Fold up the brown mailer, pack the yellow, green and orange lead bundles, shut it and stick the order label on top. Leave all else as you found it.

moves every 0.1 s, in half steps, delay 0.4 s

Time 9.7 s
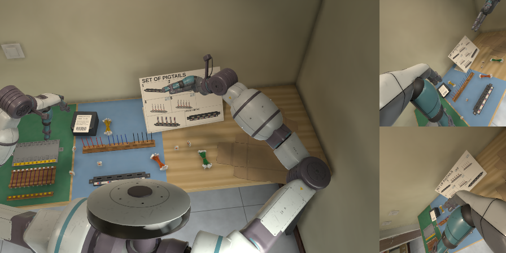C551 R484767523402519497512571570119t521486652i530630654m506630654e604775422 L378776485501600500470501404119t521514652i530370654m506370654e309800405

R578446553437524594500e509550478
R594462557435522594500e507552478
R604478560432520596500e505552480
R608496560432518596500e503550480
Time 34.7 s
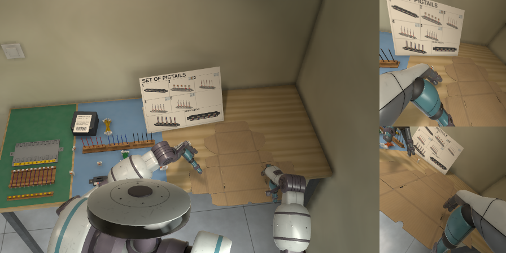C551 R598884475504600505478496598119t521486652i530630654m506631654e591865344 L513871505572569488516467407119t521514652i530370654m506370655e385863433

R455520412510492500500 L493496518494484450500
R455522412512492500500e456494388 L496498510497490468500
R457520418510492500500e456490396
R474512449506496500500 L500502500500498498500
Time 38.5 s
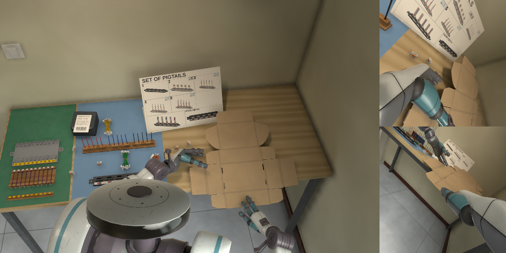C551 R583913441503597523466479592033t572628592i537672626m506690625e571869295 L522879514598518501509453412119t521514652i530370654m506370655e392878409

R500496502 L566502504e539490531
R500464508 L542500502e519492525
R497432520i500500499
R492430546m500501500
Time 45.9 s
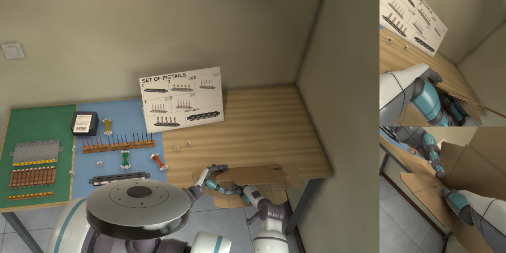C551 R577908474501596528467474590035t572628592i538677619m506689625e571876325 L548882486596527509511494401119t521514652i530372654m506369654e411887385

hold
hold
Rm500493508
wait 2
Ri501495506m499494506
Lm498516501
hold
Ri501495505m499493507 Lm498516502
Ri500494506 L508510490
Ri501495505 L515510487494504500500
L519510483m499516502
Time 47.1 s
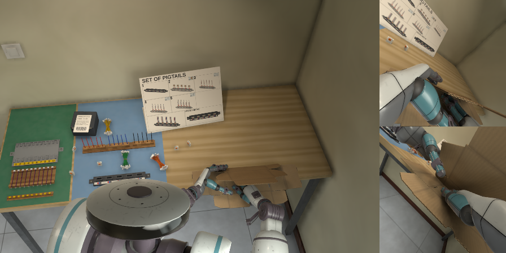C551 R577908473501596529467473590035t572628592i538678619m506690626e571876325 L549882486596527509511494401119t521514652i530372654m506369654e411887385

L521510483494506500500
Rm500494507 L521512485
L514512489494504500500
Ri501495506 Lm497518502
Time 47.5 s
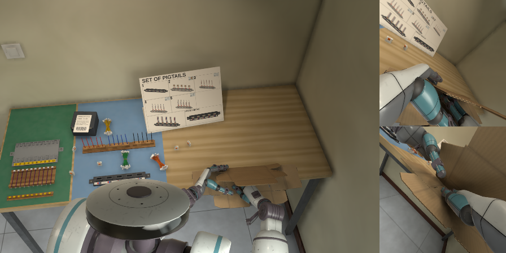C551 R577908474501596528467474590035t572628592i537677619m506689626e571876325 L549882485596527508510494401119t521514652i530372654m506369654e411887385

hold
Rm500493507 Lm497519502
Ri501494506
Lm497520502
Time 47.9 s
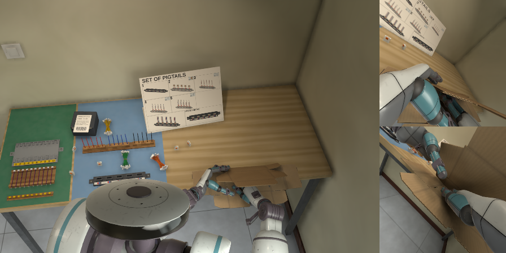C551 R577908473501596529467473590035t572628592i537678619m506689626e571876325 L551881484596528508510495401119t521514652i530372654m507368654e412887385

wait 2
Lm497520502
L510512492t500495501i500501500m497516502
L510500512488504498500t500490501i500504500m499506501
Rm501494507 L507482540480504495500t500488501i500506500m499503500
L502478566474502493500t500488501i500506499m500500501
L495484580472500493500t500489500i500505498m500498500e491476590
R508500488i501494507e504498506 L489500578470500493500t500489500i500506499
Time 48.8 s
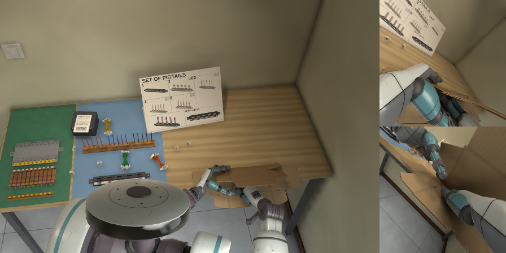C551 R577908473501596528467474591035t572628592i537677619m506689626e571876325 L551881485596527508510494401118t521511652i530375655m506369654e412887385

R519478477488502498500 L481512569470500495500t500489500i500498500m500499500
R526464451490504498500i500495506m499494506 L454514546t500489500
R527458423492504498500i499499502m499496504 L417506521502502504500t500489500
R514468400i499504496m499504496 L392502502514504511500t501500500i500501500m500501500e390480508
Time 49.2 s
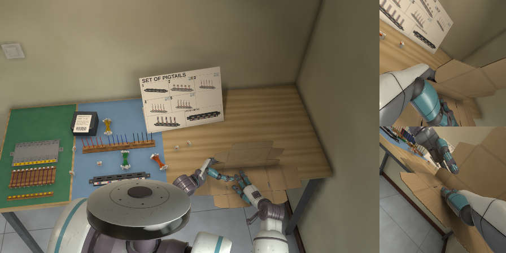C551 R577908473501596528467474591036t572628592i538678619m507690625e571876325 L551877498597523503508476403098t521495653i530384655m506370655e411884400

R500484392i499504495m500506494 L388494498517506515500t501494500i500508501m500504500e381470512
R496500390i499503495m500505494e486474389 L404486487521512527500t500502500i500501500m500502500e387456528
R498504390e480468389 L429472473524520543500t500499500i500502500m500504500
R498508388i500501499e476462387 L459464464528528551500t499500500i500504499m500507500
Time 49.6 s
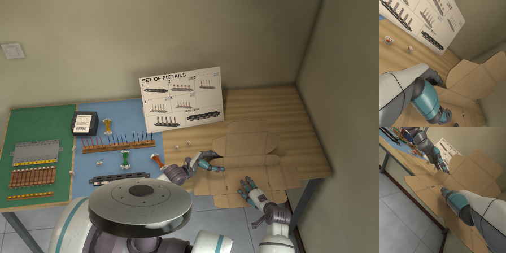C551 R582900458503597524468478592031t572628592i538674624m506684632e575872312 L535878507597525500508471405086t521482653i530382655m506370655e395878411

R498510390 L483460463528532551500i500508500m500510500
R497534416498502500500 L503464472528538549500i500510500m500511500
R496562452 L521466483528544545500i500510500m500510500
R495574482 L536470493527550539500i500511500m500510500
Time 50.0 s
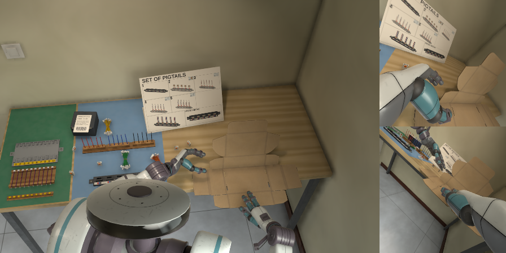C551 R581900434503597524468479592035t572628592i537677619m506689626e571866288 L518874502586551495500490400081t522482653i530387655m506375655e374867420

R494568496e480510499 L546474502527554533500t500499500i500510500m500511500
R496546500e486510503 L554474506525556531500i500505500m500511500
Re494504502 L558472506525556529500t500498500i500503500m500511500
R500502498 L562470506525558527500t500498500m500511500
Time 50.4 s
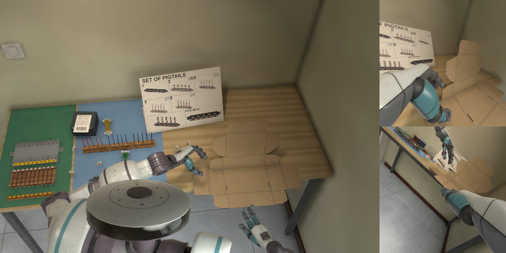C551 R580908422504597523469479593035t572628592i537677620m506689626e566861277 L519868497565575488476506403068t521482653i530398655m506387655e371856435

L564474506525558529500t500497500m500505500
L564476506525556529500t501497499i500504499
L564476506525556527500t501486498i500510498m500504499
L570484505523556527500t500500501i500499500m500502500
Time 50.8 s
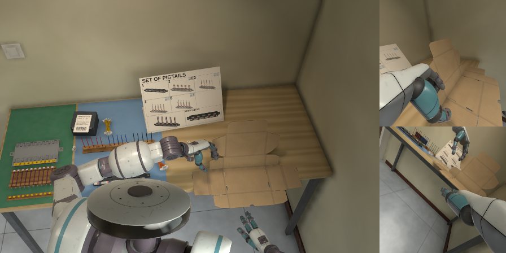C551 R580916422504597523469479593035t572628592i537677620m506689626e564863277 L531862498537591483434514427055t521480653i530406655m506403655e382835461

L578494505523554527500t500503501i500496501
L582518505519542521500
L578540505512524512500t500502500e594488509
L566554502506510504500e574506499
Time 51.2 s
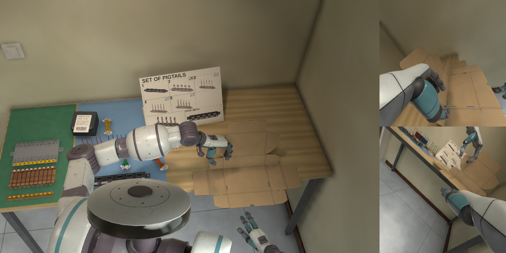C551 R580916422504597523469480593035t572628592i537677620m506689626e563863277 L544858500512599491408508462041t522471652i530412654m506408654e402821474

L556548504502502500500
L536534503
L514516501
hold
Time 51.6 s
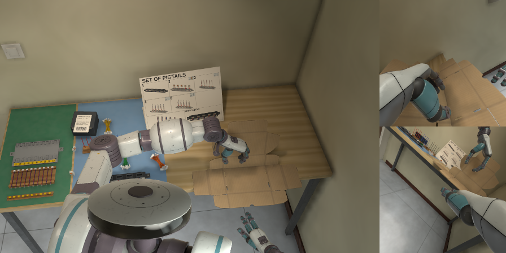C551 R580916422504597523469480593035t572628592i537677620m506689626e564863277 L560866501499600500401499484050t521477653i530407655m506407655e423816478

hold
L500500500
hold
hold
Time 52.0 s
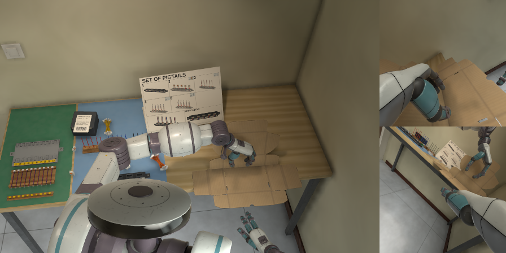C551 R580916422504597523469479593035t572628592i537677620m506689626e564863277 L564870501500600500401500483050t521477653i530407655m506407655e428818476

R502502500 L502502502
hold
hold
R499498520500498500500 L500530498
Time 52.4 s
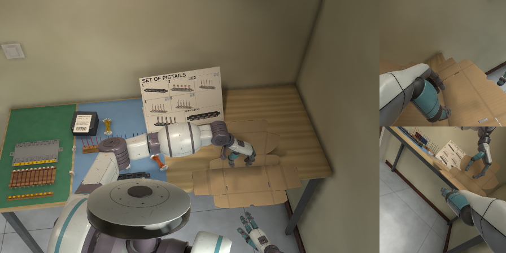C551 R580916422504597523469479593035t572628592i537677620m506689626e564863277 L564870501500600500401500483050t521477653i530407655m506407655e428818476

R501498540 L500558498
R500498548 L500574498500498500500
R500498544500498500500 L502566500
R501498526 L500556496
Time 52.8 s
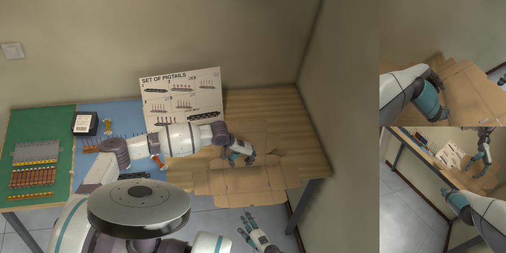C551 R580916422503597523469479593035t572628592i537677620m506689626e564863277 L565870502500600500401500483050t521477653i530407655m506407655e428818476

Re496506510 L500542498
L500530498
R498498500 L500524498
R498490504504500502500 L500522500
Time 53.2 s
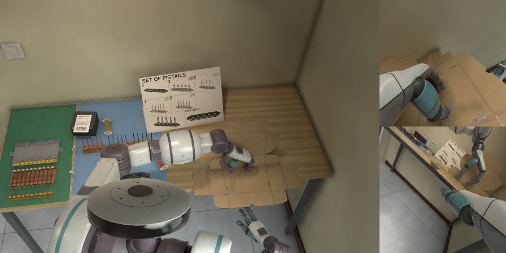C551 R580916432503597523468480592035t572628592i537677620m506689626e567866285 L565885501500600500402500482050t521477653i530407655m506407655e429825473

R500478506506500502500 L498524500e500504498
R500464504 L496526500
R502452506
R502446512500500500500m500503497 Li500498500m500499500
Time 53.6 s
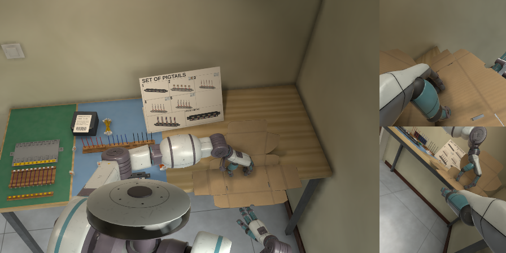C551 R580914432503597524468478592035t572628592i537677620m506689627e566867286 L565891501501600500402501482050t521478653i530408655m506407655e429828471

R501444520500500500500
R499450530500500500500m499505495
R499456538500500500500m499505494e515512541
R496462548498500500500m499505494e516516553 Li501498501
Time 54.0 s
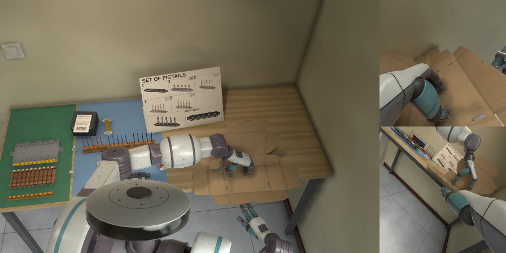C551 R580905433503597524468478592033t572628592i537677620m507686629e569866287 L565891501501600500402501482050t521478653i530408654m506407655e430828471

R496468554494500500500m498508490e522516565
R496474560488500496500m498508491
R496480562482500493500m498509490 L498526500i501497501
R498492560478500493500m498508491
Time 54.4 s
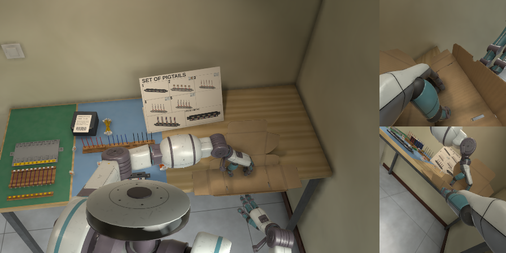C551 R579896440504598522468480593032t572628592i537677620m507683632e573868295 L565891501500600500402500482050t521477653i530408654m506407654e430828471

R498506554480500493500m499506492 Lt500499500
R499516540486500495500m499504495
R499522524m499502497
R499522516m498502498 Li500496500
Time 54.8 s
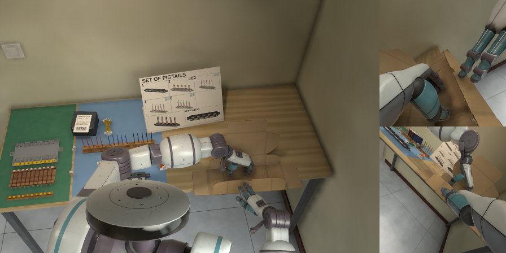C551 R578892451508599510467493594036t572628592i537677620m506691624e581870314 L565891501501600500402501482050t522478653i530408655m506407655e430828471

R499518514m498499500
Rm498499501
Rm497499501 Lm500501500
Rm497500500
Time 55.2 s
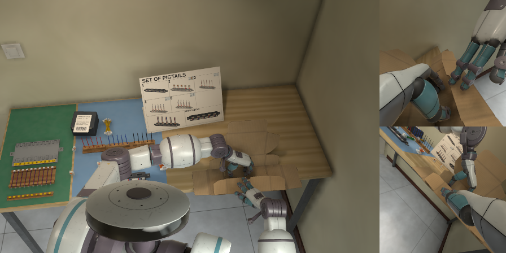C551 R578893455509599508467495594037t572628592i537677620m507694620e581870319 L565891501501600500402501482050t521477653i530407655m506406655e429828471

Rm497499501 Li501497501
R500514502m497499502
R503506476498502502500m497499501 L498526502t502500500
R506498446510502506500m498498503e483492421 Li501496501
R509510426516500509500m499497504e468490393
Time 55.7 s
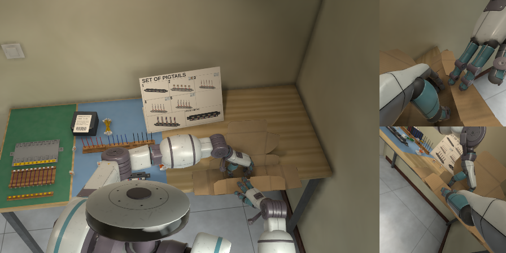C551 R578893456509599510467494594037t572628592i537677620m507692622e581870319 L565891501501600500402501482050t521477653i530407654m506406654e430828471

R513520424516500509500m500496505 Lt500499501i500496501
R534498445510500504500
R557462470m501499501 Li500496501
R572440499496502502500m502501499
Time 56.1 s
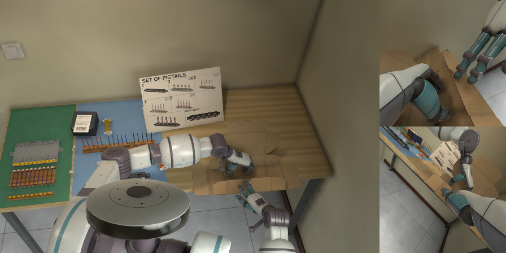C551 R579893446505598519467484593036t572628592i537677620m504692624e577869304 L565891501501600500402501482050t522477653i531407654m506407654e429828471

R577438519492504506500e563474538
R572448549490506510500 Li500496501
R563464572488508512500 Lt500501500
R555474584488508512500
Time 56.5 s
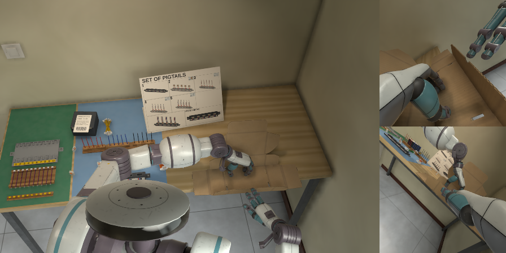C551 R588886439503597524468479592035t572628592i538677620m505689627e582862294 L565891501501600500402501482049t522477654i530407655m506407654e430828471

R551480586488508512500e544490606 Li499495500
R549482584488510512500e534490605
R549480584490510512500e530486603
R549480584490508512500e526482601 Lt501500500
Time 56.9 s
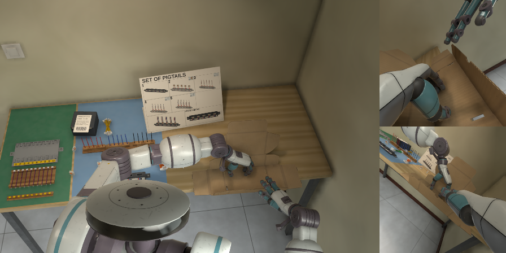C551 R601877449497599517473483595035t572628592i538677620m506690626e592860307 L565891501501600500402501482049t521477654i530408655m506407654e429828471

R547482584490508512500e522480601 Li500495501m500499500
R547482584490508512500e518476601
R547482584490508512500e514472603
R549482584490510510500e510468602
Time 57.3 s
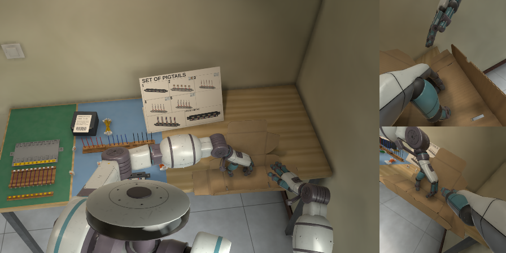C551 R612872468487599507482491598035t572628592i538677620m506690626e602855336 L565891501500600500402500483050t521477653i529407654m506407654e430828471

R545484578490510510500
R528492549
R511500518 Li500494501
hold
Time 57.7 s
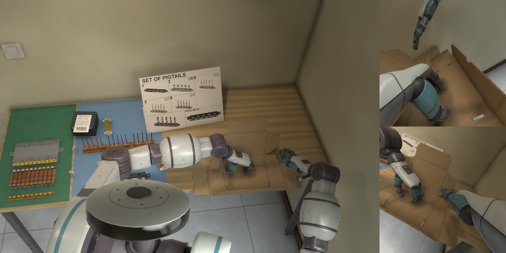C551 R620867483479598500487497599035t572628592i538677620m506690626e605851353 L565891501501600500402501483050t521477653i530407655m506406654e429828471

hold
hold
hold
R504506504
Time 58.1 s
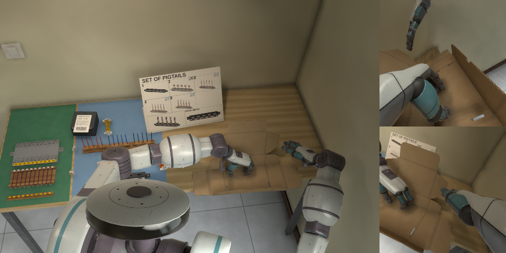C551 R625865491476597497491500600035t572628592i538677620m506690626e606846367 L565891501501600500402501483050t521477653i530407655m506406654e430828471

R504508506
R504508506
hold
hold
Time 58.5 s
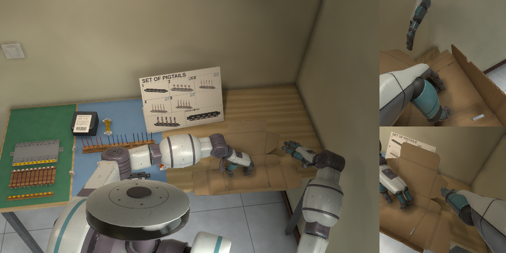C551 R625865491476597498491500600035t572628592i538677620m506690626e606846366 L565891501501600500402501483050t521477653i530407655m506406654e429828471

hold
Rt511493503i499495505m500498502
Rt527465522i497487513m500488511
Rt520429544i494470525m500465523 Li500493501
Rt481400556i494460528m499460522
Rt430399540i496470518m499464514
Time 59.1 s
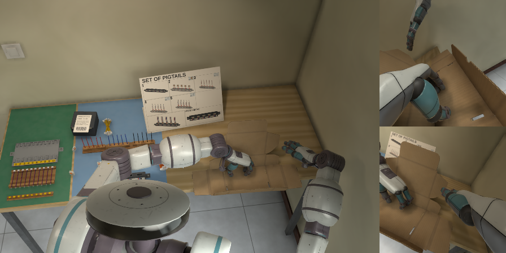C551 R625866491476597498491500600035t572628592i538677620m506690626e606846366 L565891501501600500402501483050t521477653i530407655m506406654e429828471

Rt431429517i498482509m500477507
Rt461464500m500484503 Li500493500
Rt488484496
Rt493493498
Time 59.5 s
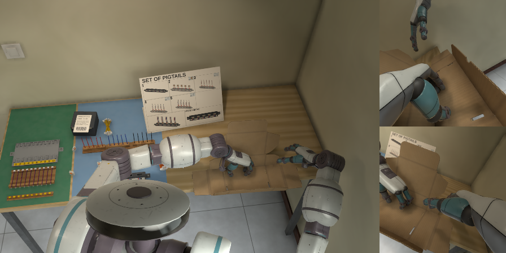C551 R625866491476597498491500600072t593560636i532648645m506657648e606846366 L565891501501600500402501483050t521477653i530407655m506406654e429828471

Lt501501501
hold
Rt499502501i500494501m500498500 L498516502i500495501
Rt500506501i500490501m500494500 L498476502
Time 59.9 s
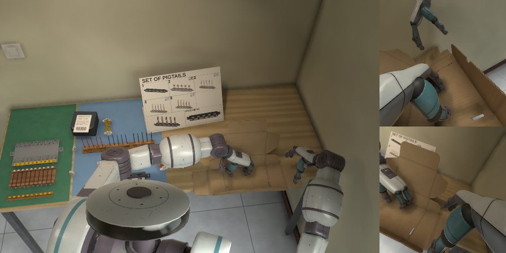C551 R625866491476597498491500600119t527488653i530630653m506631655e606846366 L565891501501600500402501483050t521477653i530406654m506406654e430828471

Rt500508501i500489501m500491500 L498428504m500501500
Rt500510501i500490500m500490500 L500390504i500502500e489450526
R494500498500496500500t500510500i500490500m500490500 L492390500498496500500t499500499i500505499e485448525
R480500503500484498500t499510500i500490500m500489500 L468406495494482496500e459468517
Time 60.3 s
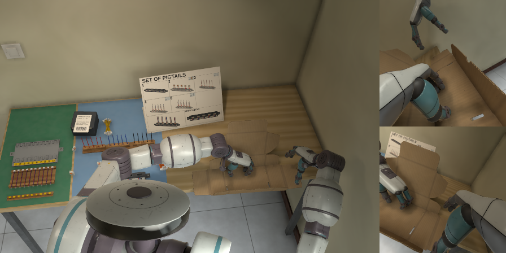C551 R625866491476597498491500600119t522487652i530628654m506630655e606846366 L565891501500600500402500483050t522477654i530405654m506406654e430828471

R466494511502470494500t500510500i500490500m500489500 L442426494490466492500i500503500
R443486520502454492500t500511500i500490500m500489500 L418458491486452489500
R427486523502442490500t500511500i500489500m500489500 L402488486482442487500
R425486523504436490500t500510500i500490500m500489500 L399500484483438485500
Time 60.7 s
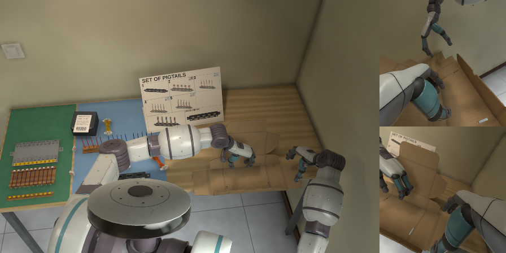C551 R625866492476597498490500599096t522499653i530613655m506618654e606846367 L564871502500600500402500481052t522478654i530404655m506407654e427819476

R427488521506434492500t500510500i500495500m500490500 L399502484483438485500
R433492518506434494500t500508500i500497500m500495500 L399504482482436487500e404540456
R437498516506434494500t500502500m500496500 L403508484482436487500e412538453
R439502514508434494500t500498500i500499500m500499500 L412518495483438483500e424544445
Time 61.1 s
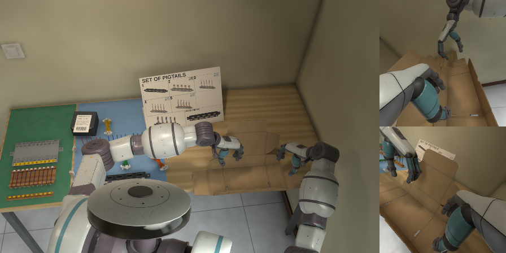C551 R613863496485599493453499589066t521514653i530598655m506602655e605842378 L546860499512599492417505445050t521478653i530407655m506407654e402824473

R441506514508434496500t500504499i500496499m500497499 L426532507485440479500e436552438
R442514512508434496500t500501500i500499500m500499500 L443552524489440474500m500499500e454562432
R446526512508438496500t500503500i500498500m500499500 L465568539493442472500e475572429
R458552510506450496500t500500501i500502500m500501500 L490580550495448470500e502578432
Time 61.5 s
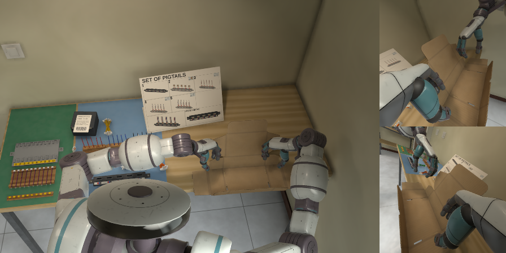C551 R599862499494600493417499556052t521521653i530594655m506594655e602838390 L526860495528595488452504413050t521478653i530407655m506407654e382833462

R474570507502466498500i500501500 L514580555497458472500e526572443
R488572504500484500500 L534566545499476480500e541552465
R498564502 L541544534502490488500e543532486
R500560498t500500499 L527522519
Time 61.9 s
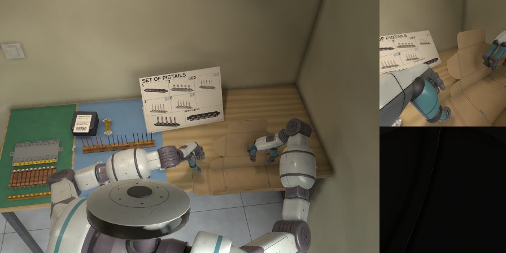C551 R588864502499600499401499516050t521522653i530592654m506593654e598836397 L516869501548588495488501401050t521478653i530407655m506407654e376844451

R498556498500500500500
R498532498
hold
hold
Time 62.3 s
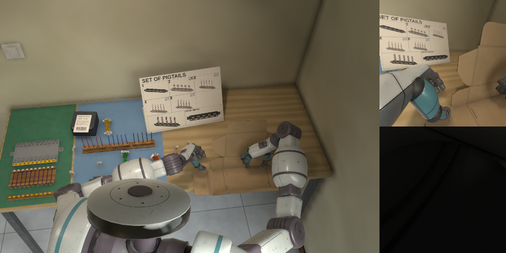C551 R585880503500600500400500501050t521523654i530593654m506593654e594839400 L523882512561579505508500400051t521478653i530407655m506406654e383855444

hold
hold
hold
R498498500
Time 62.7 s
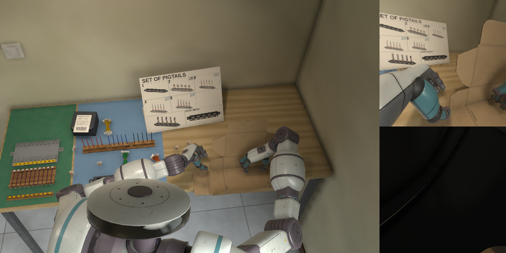C551 R585886503500600500400500501050t522523653i530593654m506593654e593840400 L523882512561579505508500400051t521478653i530407655m506406654e384855444

R498496498
hold
R500498498
hold
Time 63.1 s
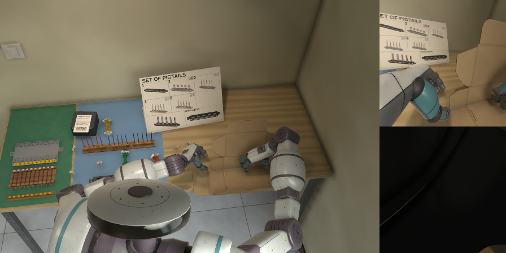C551 R585886503500600500400500501050t522523653i530593654m506593654e593840400 L523882512561579506508500400051t521478653i530407655m506406654e384855443

hold
R500512500 L528512499500500496500
R500524500 L554524494500500494500
R500532500 L555524474500500498500
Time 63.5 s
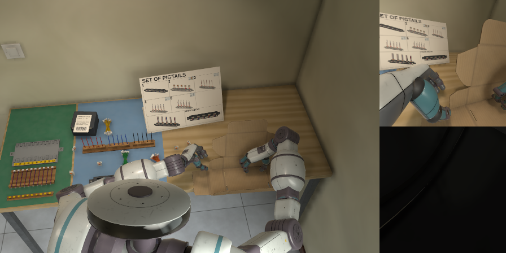C551 R585885503500600500400500501050t522523653i530593654m506593654e593840399 L523882512561579506508500400051t521478653i530407655m506406654e384855443

R500528500 L540512455500500506500e534516493
R498524498 L532502439499500518500e542504508
R496526498 L534498437497500532500
R498528498 L550500444494500542500
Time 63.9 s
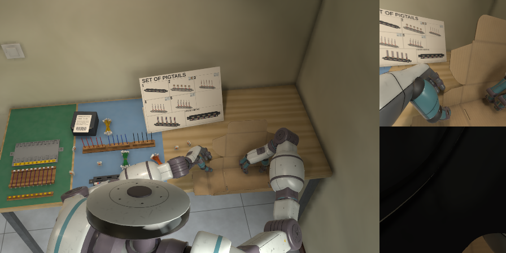C551 R585890503500600500400500501050t522523653i530593654m506593654e592841399 L531886510563578505508500400051t521478653i530407655m506406654e391859442

L568500456494500546500
Rt501506500i500500501m500499500 L577500477496500546500e637474543
Rt501509499i500497500m500498500 L568500488496502542500e623466539
Rt501512499i500495500m500497500 L513500486497502528500i500502499e551480520
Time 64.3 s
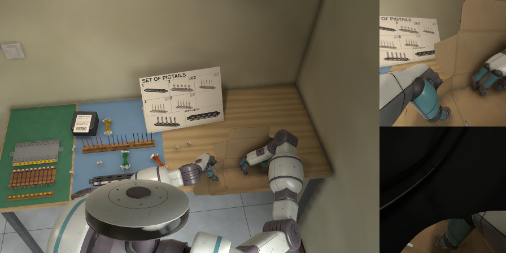C551 R584891503500600500400500501051t521520653i529591654m506593654e592841400 L538886497546589504509500400051t521478653i530405655m506406654e404859445

Rt501511499 L451502478497502514500e472498503
Rt501508500i500495500 L415504481498500506500e426508497
Rt501506500i500496500 L410504485498500504500i500499500e420506495
Rt501505500i501498500m500501500 L423506477i500499501e424506489
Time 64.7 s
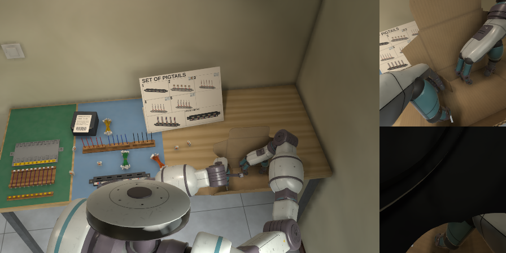C551 R584891503500600500400500501050t521522653i529592654m506592654e592841400 L549887492522598502508501400051t521478653i530407655m506406654e424855450

Rt501504500i501500500 L443506464e441508484
Rt500503500m500502500 L476508443e475514479
Rt500502500 L507510430500496502500e515522477
Rt500501500i500500501 L536506451500482502500e559526478
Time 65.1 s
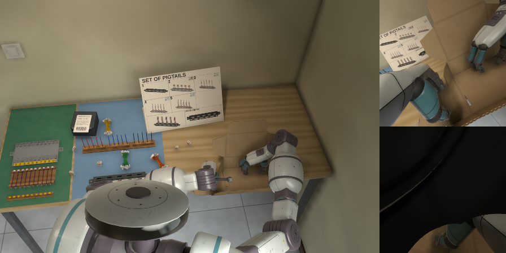C551 R584891503500600500400500501047t521523653i529591654m506591654e592841400 L529888486518598502508500400051t521478653i530407654m506406654e409857449

L551504486498470502500e585522481
L541502526498476502500e568506496
Rt500501500i500501500 L522502553500488502500e534492511
Ri500501500 L512502568e513484518
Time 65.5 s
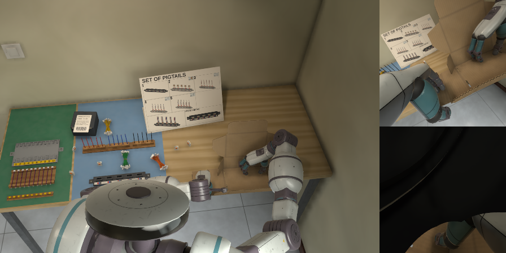C551 R584891503501600500400501501048t521523653i530591654m506592654e592841400 L527889474518598503511501401051t521478653i530407655m506406654e407859445

L516502569e511482520
L528502563500504500500t500499500e519480521
Rt500502500 L542502556500508500500e525480521
Ri500500501 L551502542500520498500t501498501e521480523
